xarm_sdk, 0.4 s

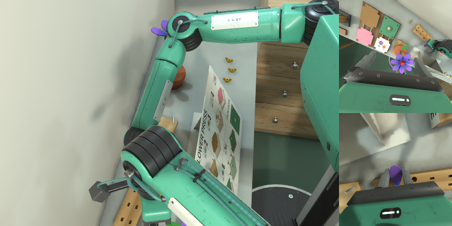R 566 -67 46, -26 12 -96, 43 90 0, 34. L 600 243 463, 0 0 -100, 0 -100 0, 110. Base. Camera 614 553 1143, -8 -63 -77, -99 13 0
right.set_servo_cartesian([565.7, -66.8, 45.9, -179.8, -16.8, 154.7])
right.set_gripper_position(266)
left.set_servo_cartesian([600.2, 243.4, 462.8, 180.0, 0.1, 0.0])
left.set_gripper_position(850)
base.move(0.0, 0.0, 0.0)

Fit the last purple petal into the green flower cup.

right.set_servo_cartesian([565.4, -67.1, 73.1, -179.7, -16.9, 154.2])
right.set_gripper_position(2)
left.set_servo_cartesian([600.0, 243.2, 462.9, 180.0, 0.2, 0.0])
base.move(0.0, -0.1, 0.0)
